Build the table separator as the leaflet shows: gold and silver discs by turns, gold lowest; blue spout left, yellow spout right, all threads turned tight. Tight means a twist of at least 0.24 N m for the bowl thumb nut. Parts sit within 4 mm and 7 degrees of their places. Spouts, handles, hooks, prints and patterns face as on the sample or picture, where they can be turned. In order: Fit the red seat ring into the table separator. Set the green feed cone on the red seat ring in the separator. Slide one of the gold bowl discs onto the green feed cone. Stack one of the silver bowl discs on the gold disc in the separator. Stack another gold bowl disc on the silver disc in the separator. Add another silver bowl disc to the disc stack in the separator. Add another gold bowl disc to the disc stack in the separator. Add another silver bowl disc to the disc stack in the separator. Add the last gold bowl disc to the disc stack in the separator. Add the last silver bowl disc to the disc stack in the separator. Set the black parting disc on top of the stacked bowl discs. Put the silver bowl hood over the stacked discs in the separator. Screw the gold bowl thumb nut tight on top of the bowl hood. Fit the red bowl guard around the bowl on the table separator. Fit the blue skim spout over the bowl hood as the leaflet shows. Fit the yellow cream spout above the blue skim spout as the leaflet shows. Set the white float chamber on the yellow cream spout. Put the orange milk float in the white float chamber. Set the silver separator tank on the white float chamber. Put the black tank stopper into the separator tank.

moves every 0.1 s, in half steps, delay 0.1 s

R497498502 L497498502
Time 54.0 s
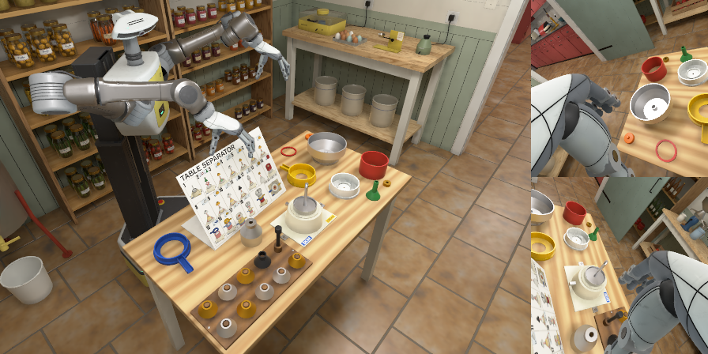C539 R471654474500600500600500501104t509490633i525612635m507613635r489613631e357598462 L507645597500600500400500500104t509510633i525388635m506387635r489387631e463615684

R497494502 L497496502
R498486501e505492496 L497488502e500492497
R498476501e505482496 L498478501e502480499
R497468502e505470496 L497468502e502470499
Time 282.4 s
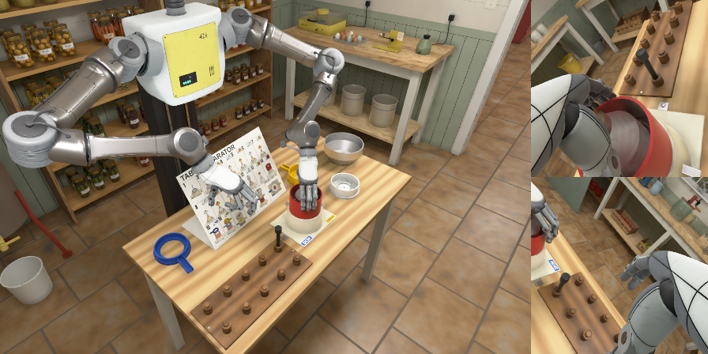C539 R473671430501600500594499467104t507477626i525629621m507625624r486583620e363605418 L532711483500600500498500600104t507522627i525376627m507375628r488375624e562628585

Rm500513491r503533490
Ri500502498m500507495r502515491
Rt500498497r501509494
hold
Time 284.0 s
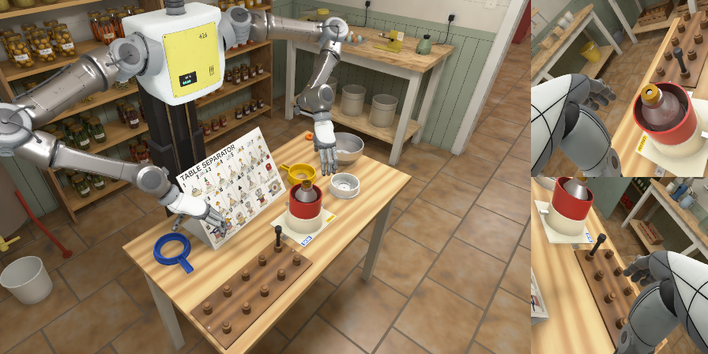C539 R443698430500600500600500494104t507475626i525625627m507625628r489626624e341604428 L552685505500600499482501598104t507522627i525376627m507375628r488375624e567601614

R431566535500480500500t500503501i500497501m500498500 L567472580501490502500
R434564542500480500500t500500499i500500501m500500501 L567472580500490500500
R437564546501482502500t500501500 L567472580502490499500
R439564549501482502500i500501500m500501500 L567472580502490499500
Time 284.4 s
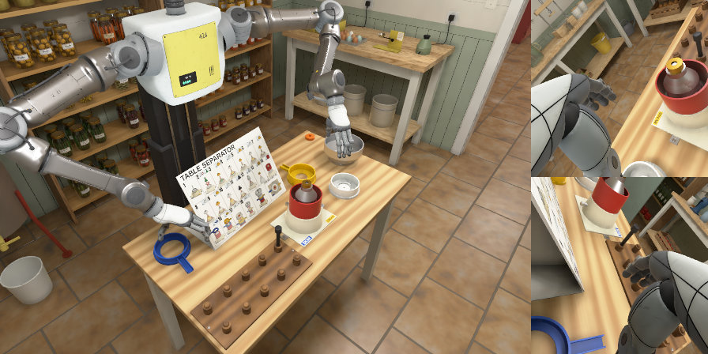C539 R429712437501600500600499510104t507477626i525624628m507625628r489626624e334609433 L567679523499600499475500597104t507522627i525376627m507375628r488375624e563590630

R441562552500482500500 L566472578500490500500
R445556550498482501500 L563474573500490500500
R453548544500484500500 L555476566502490499500
R465536530500488500500 L541484550
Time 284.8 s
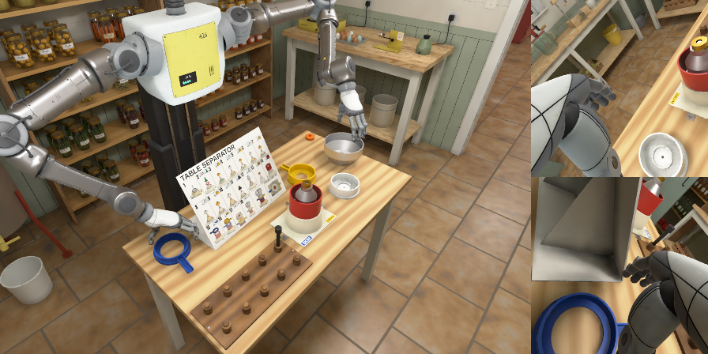C539 R416725448500600500597500523104t507478627i525624628m507625628r489626624e329615438 L581673539500600499467500594104t507522627i525376627m507375628r488375624e557580640

R477522519501494502500 L524490530500496500500
R490508510501498502500 L511494512
L504498505
R498500501
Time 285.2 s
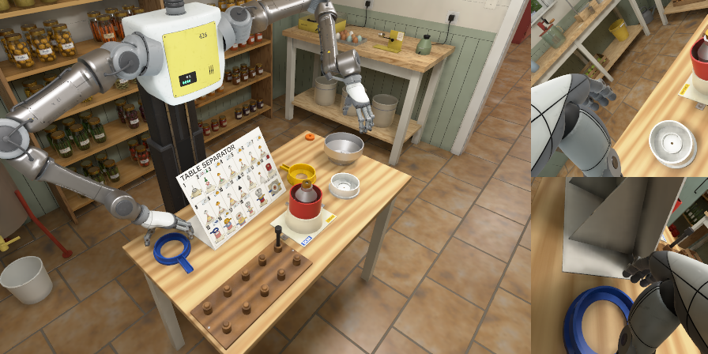C539 R412730451500600500596500527104t507478627i525624628m507625628r489626624e329617439 L586671545500600499465500594104t507522627i525376627m507375628r488375624e555578642

hold
hold
hold
L496498501
R501500502
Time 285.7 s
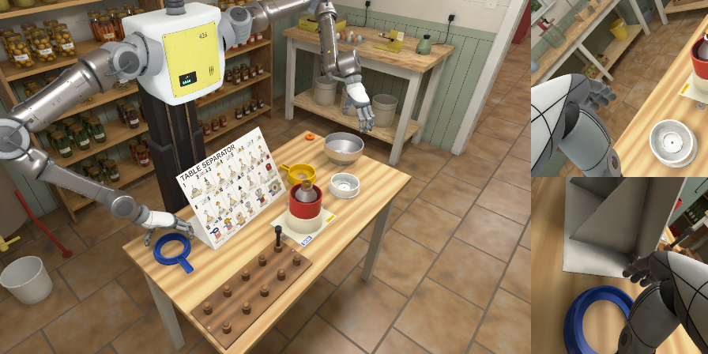C539 R412730451499600500596500527104t507478627i525624628m507625628r489626624e329617439 L585671545500600500465500594104t507522627i525376627m507375628r488375624e555578642

hold
hold
hold
R498506501
R500516500
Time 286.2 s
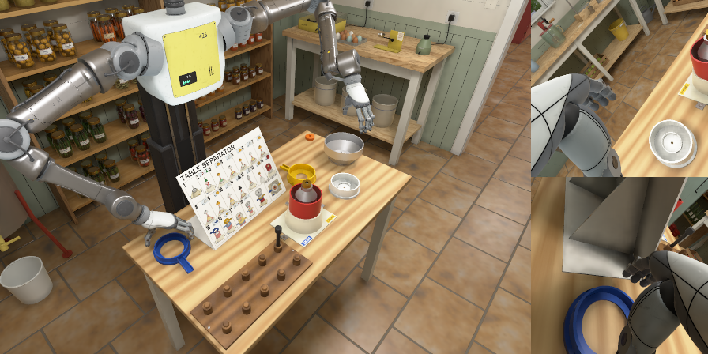C539 R412730451499600500596500527104t507478627i525624628m507625628r489626624e329618439 L585671545500600500465500594104t507522627i525376627m507375628r488375624e555578643

R499526498499500498500
R502530499
R500526500
R498518501t500502500i500497501m500498501r500498501
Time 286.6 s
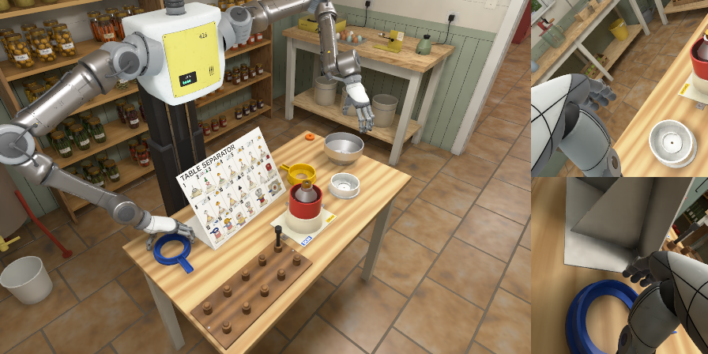C539 R413736451500600500596500527104t507478627i525624628m507625628r489626624e330623440 L585671545500600500465500594104t507522627i525376627m507375628r488375624e555578643

Rt501505503i500494504m500495504r500495503
R498502501i500495503r500495503
Rt500504503i500496503m500495503r500496503
Rt500500499i500494503m500494503r500496503
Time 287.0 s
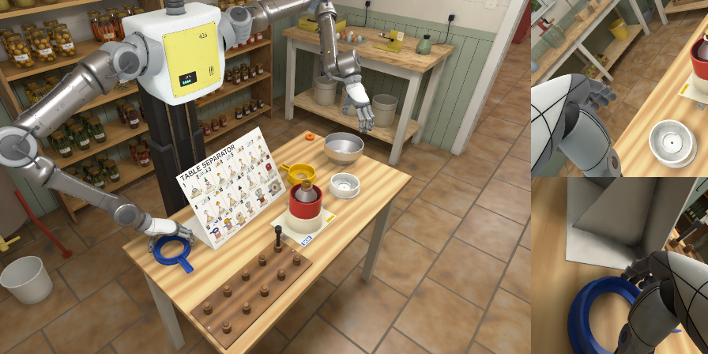C539 R413738451500600500596500527104t508483629i525619631m507620632r489620627e330624441 L585671545500600500465500594104t507522627i525376627m507375628r488375624e555578643

Rt500498498i500495503m500494503r500496503
Ri500494503m500497501r500495503
Rt500499500i500494502m500501499r500494502
R498500501t500501500i500499500m500499500r500494501
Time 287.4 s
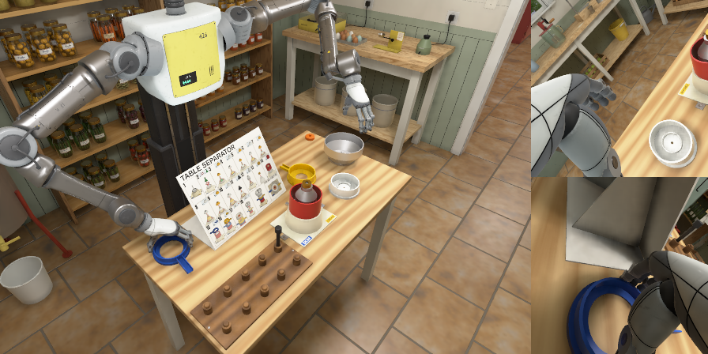C539 R413738451500600500596500527104t508480627i525613635m507616634r489615631e330624441 L585671545500600500465500594104t507522627i525376627m507375628r488375624e555578642

Rt500509503i500497501m500497501r500494501
Rt500515504i500495502m500494502
R500498500t500517504i499491503m500494501r500496501
R500490500t499514503i499488503m500493501
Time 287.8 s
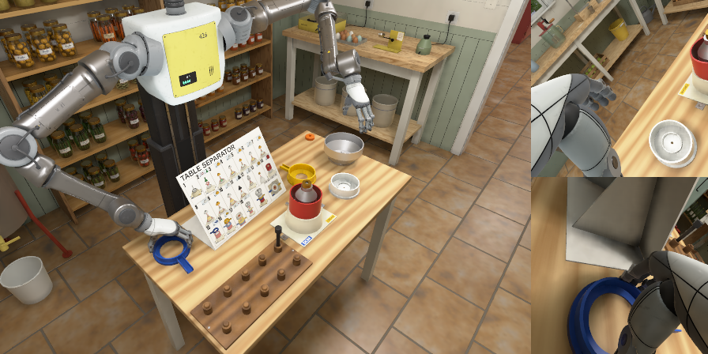C539 R413738451500600500596500527104t508485630i525615634m507616634r489613631e330624440 L585671545500600500465500594104t507522627i525376627m507375628r488375624e555578642

R503478498500504500500t499512502m500492501
R518462484500514500500t499512502
R537452469499524498500t499512502
R555448453499524498500t498512502
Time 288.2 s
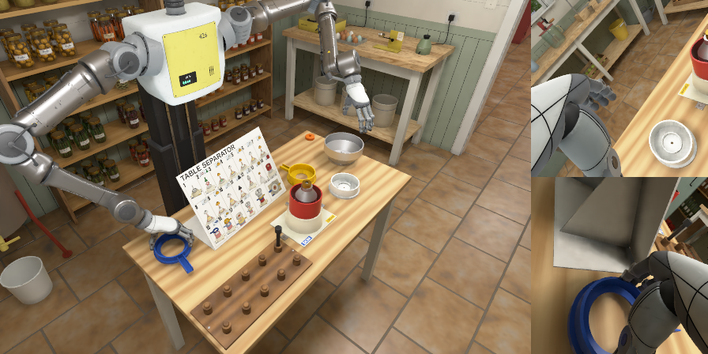C539 R417731447500600500598500518104t508485630i525614634m507616634r489613631e329621440 L585671545500600500465500594104t507522627i525376627m507375628r488375624e555578642

R567452442500522500500t498512502r500494501
R576456438500524500500t498512502
R581458444499526498500t498512502
R587456460499528498500t498512502
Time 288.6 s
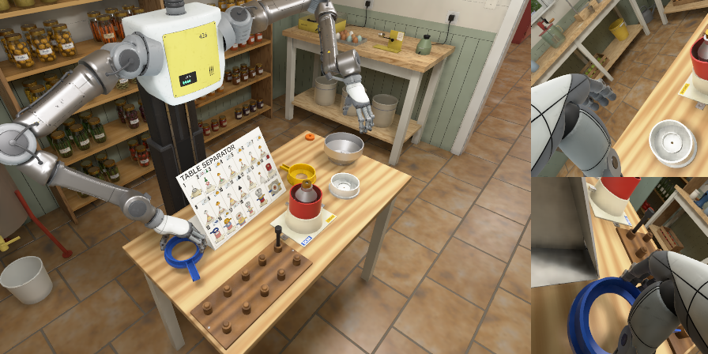C539 R433721434500600500600500499104t508485630i525614634m507615634r489612631e337621434 L585671545500600500465500594104t507522627i525376627m507375628r488375624e555578642

R590454477499530498500t498512502e548528480
R593452495499530498500t498512502e554538483
R594454511499528498500t498512502 Le505496489
R594456528499526498500t498512501
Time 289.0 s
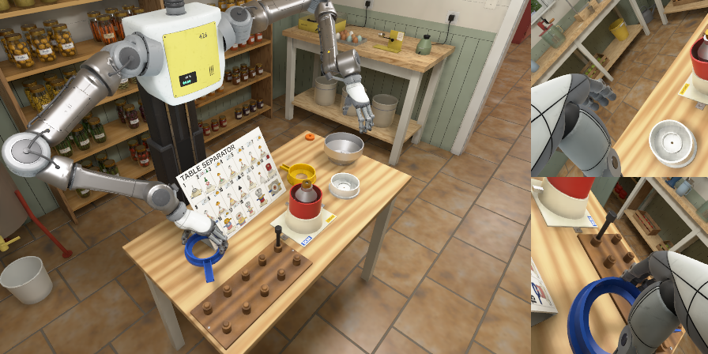C539 R454712432500600500597500477104t508485630i525614634m507615634r489612631e347628431 L585671545500600500465500594104t507522627i525376627m507375628r488375624e555577642

R593458539498524501500t498511501
R587460548498524501500t497511501
R584460555499524498500t497511501r500493502
R583460556499524498500t497511501
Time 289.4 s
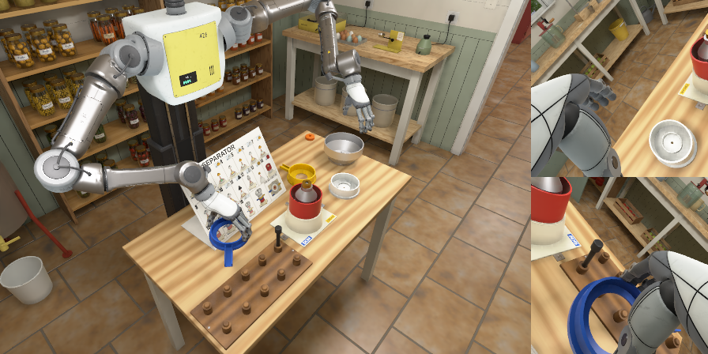C539 R474703442500600500591500459104t508485630i525614634m507615634r489612631e364642431 L585671545500600500465500594104t507522627i525376627m507375628r488375624e555577642

R583460556499524498500t497510501e609552508
R584462555500524500500t497510501r500495501
R584462555498522501500t497510501
R581462555498524501500t497510501
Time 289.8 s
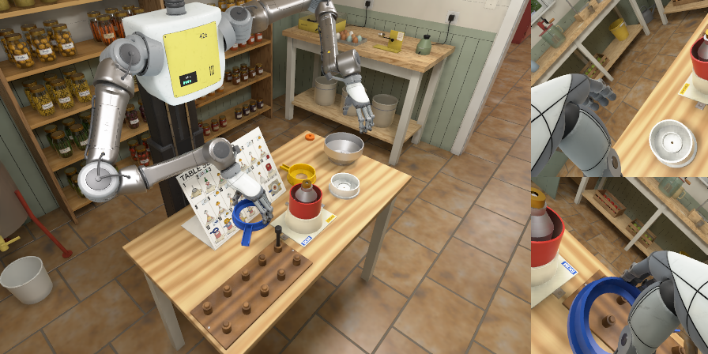C539 R492695454500600500582500443104t508485630i525614634m507615634r489612631e389653435 L585671545500600500465500594104t507522627i525376627m507375628r488375624e555577642

R580462556500524500500t497510501
R583462556499524498500t496510501e629516538
R583462556499522498500t496510501r501494501e626506542
R581462555500520500500t496510501e621500548
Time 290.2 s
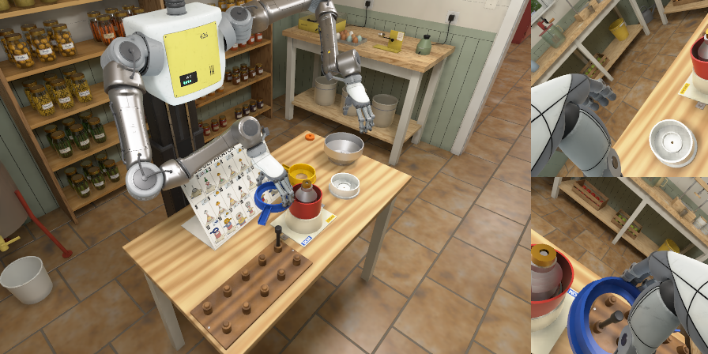C539 R511687466500600500570500429104t508485630i525614634m507615634r489612631e416657444 L586671545500600500465500594104t507522627i525376627m507375628r488375624e555577642

R581464555500520500500t496510501e619494555
R583472556499522498500t496510501e617484559
R583480556499526498500t496510501m500492501e612464550
R568498547499528498500t496510501e596452534
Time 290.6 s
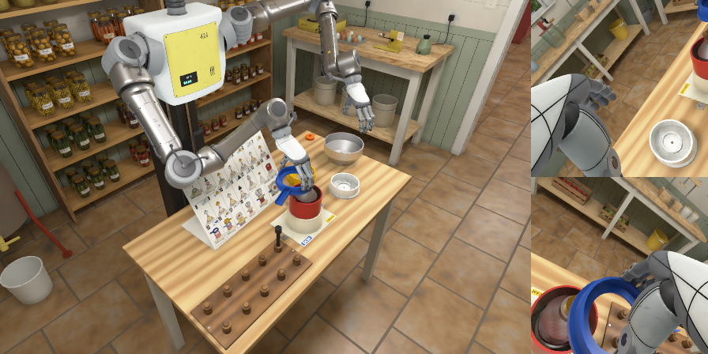C539 R529681479500600500556500417104t508485630i525614634m507615634r489612631e441654456 L586671545500600500465500594104t507522627i525376627m507375628r488375624e555577642

R548514532499528498500t496510501e572456525
R524518517500522500500t496510501e543472516
R506514505502512499500t496510501e520486508
R497508500500506497500t496509501e507496503
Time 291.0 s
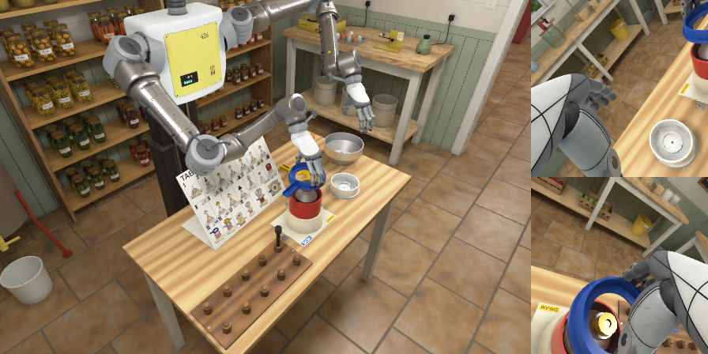C539 R537685484500600500542500409104t508485630i525613634m507615634r489612631e451647459 L586671545500600500465500594104t507522627i525376627m507375628r488375624e555577642

R494500499t496509501
R496498501500500500500t496510501
Rt496510501
Rt496510501
